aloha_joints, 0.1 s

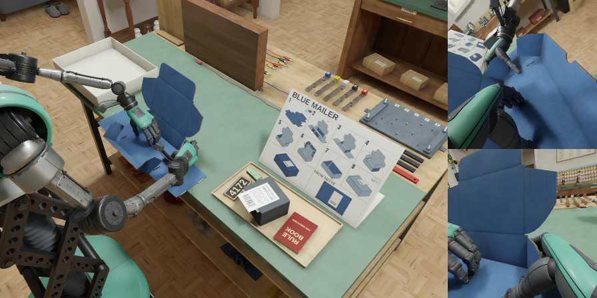R joints 16 26 -37 68 112 -21 -34, 509 -81 840, 10 76 -65, 98 5 21, 96, tips 23 -13 123, 20 100 126, 4 105 126, -13 106 121, -27 102 103. L joints 43 32 -68 75 84 -47 -56, 453 66 837, 1 -1 -100, -18 98 -1, 75, tips 10 -1 124, 21 -91 126, 3 -91 125, -12 -93 121, -27 -94 107. Torso joints 400. Base. Camera -26 -940 1847, 47 53 -71, 74 -67 0
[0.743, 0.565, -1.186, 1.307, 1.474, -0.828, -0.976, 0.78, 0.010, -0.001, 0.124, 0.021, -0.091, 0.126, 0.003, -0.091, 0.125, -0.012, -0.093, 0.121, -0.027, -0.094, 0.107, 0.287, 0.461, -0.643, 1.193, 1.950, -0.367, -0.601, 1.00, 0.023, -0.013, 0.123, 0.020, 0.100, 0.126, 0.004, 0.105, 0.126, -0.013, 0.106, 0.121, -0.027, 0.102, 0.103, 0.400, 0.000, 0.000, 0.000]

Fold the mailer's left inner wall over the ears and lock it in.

[0.736, 0.556, -1.187, 1.286, 1.486, -0.830, -0.991, 0.63, 0.015, -0.007, 0.125, 0.021, -0.090, 0.126, 0.004, -0.091, 0.125, -0.012, -0.093, 0.121, -0.027, -0.094, 0.107, 0.271, 0.419, -0.592, 1.158, 1.968, -0.389, -0.715, 0.90, -0.006, 0.005, 0.123, 0.023, 0.107, 0.124, 0.004, 0.105, 0.125, -0.012, 0.106, 0.121, -0.028, 0.103, 0.103, 0.399, 0.000, 0.000, 0.000]
